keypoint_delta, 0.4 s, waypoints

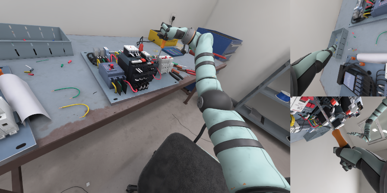R 89 61 568, -66 -20 73, -75 4 -66, 0, tips 42 65 70, 16 34 54, 7 33 55. L -366 82 192, -23 96 -15, 28 -9 -96, 25, tips 47 -87 63, 22 -121 81, 3 -129 86. Base. Head -28 15. Camera 315, 16 65 74, 97 -24 0

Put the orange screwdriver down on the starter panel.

R500503500t493506496i499504495m500506494 L500500500500500500500500500t501500500i500500500m500500500 B500500500 E500501
